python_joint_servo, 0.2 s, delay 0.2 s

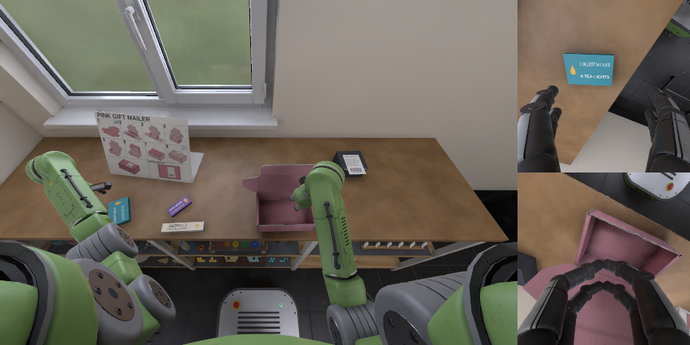R joints -9 -43 71 91 44 -128 -62, 431 -153 973, 29 1 -96, -41 90 -12, 0, tips 19 -7 145, 18 6 146, -18 5 146, -18 -8 145. L joints 46 7 59 35 32 -118 16, 417 598 929, -2 16 -99, -91 -40 -4, 126, tips 19 74 147, 18 -74 147, -18 -74 146, -18 74 146. Torso joints 766. Base. Head 0 54. Camera 104 1 1603, 58 0 -81, 0 -100 0
right.servo_j([-0.153, -0.748, 1.234, 1.594, 0.760, -2.235, -1.080])
right.gripper.move(0.000)
right.move_thumb(0.019, -0.007, 0.145)
right.move_index(0.018, 0.006, 0.146)
right.move_middle(-0.018, 0.005, 0.146)
right.move_ring(-0.018, -0.008, 0.145)
left.servo_j([0.811, 0.130, 1.031, 0.612, 0.565, -2.056, 0.283])
left.gripper.move(0.126)
left.move_thumb(0.019, 0.074, 0.147)
left.move_index(0.018, -0.074, 0.147)
left.move_middle(-0.018, -0.074, 0.146)
left.move_ring(-0.018, 0.074, 0.146)
torso.move(0.766)
base.move(0.000, 0.000, 0.000)
head.move(0.001, 0.949)

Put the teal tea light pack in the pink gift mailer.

right.servo_j([-0.152, -0.751, 1.234, 1.597, 0.760, -2.235, -1.081])
right.move_thumb(0.019, -0.008, 0.145)
right.move_index(0.018, 0.005, 0.146)
right.move_middle(-0.018, 0.004, 0.145)
left.servo_j([0.742, 0.351, 0.814, 0.483, 0.460, -1.926, 0.293])
left.move_thumb(0.019, 0.074, 0.146)
left.move_index(0.018, -0.074, 0.146)
